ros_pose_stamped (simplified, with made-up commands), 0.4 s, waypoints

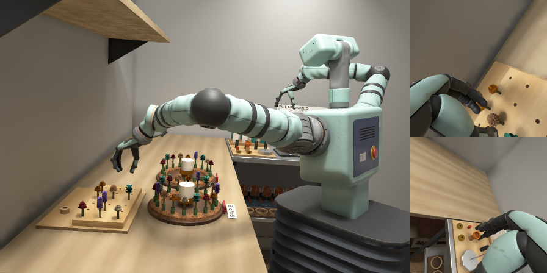R 456 -363 310, 0 0 -100, 100 0 0, 81, tips 13 -10 103, 18 89 104, 3 90 105. L 495 514 126, -1 5 -100, -84 -54 -2, 29, tips 12 -19 104, 20 -60 105, 5 -60 105. Base. Camera -383 1085 454, 67 -71 -20, -72 -69 7
right_pose: {position: {x: 0.4562, y: -0.3627, z: 0.3102}, orientation: {x: -0.707, y: -0.707, z: 0.000, w: 0.001}}
right_gripper: {position: 0.0806}
right_thumb: {thumb_x: 0.0126, thumb_y: -0.0103, thumb_z: 0.1033}
right_index: {index_x: 0.0178, index_y: 0.0890, index_z: 0.1043}
right_middle: {middle_x: 0.0034, middle_y: 0.0896, middle_z: 0.1053}
left_pose: {position: {x: 0.4951, y: 0.5135, z: 0.1264}, orientation: {x: -0.878, y: 0.479, z: 0.014, w: 0.019}}
left_gripper: {position: 0.0286}
left_thumb: {thumb_x: 0.0123, thumb_y: -0.0189, thumb_z: 0.1042}
left_index: {index_x: 0.0201, index_y: -0.0600, index_z: 0.1052}
left_middle: {middle_x: 0.0054, middle_y: -0.0603, middle_z: 0.1055}
base: {forward: 0.0000, left: 0.0000, turn_left: 0.000}

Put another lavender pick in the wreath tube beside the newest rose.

right_pose: {position: {x: 0.4560, y: -0.3625, z: 0.3102}, orientation: {x: -0.707, y: -0.707, z: -0.001, w: 0.001}}
left_pose: {position: {x: 0.4461, y: 0.6103, z: 0.1078}, orientation: {x: -0.884, y: 0.467, z: 0.001, w: -0.001}}
left_gripper: {position: 0.0287}
left_thumb: {thumb_x: 0.0124, thumb_y: -0.0189, thumb_z: 0.1042}
left_index: {index_x: 0.0201, index_y: -0.0597, index_z: 0.1052}
left_middle: {middle_x: 0.0054, middle_y: -0.0598, middle_z: 0.1054}
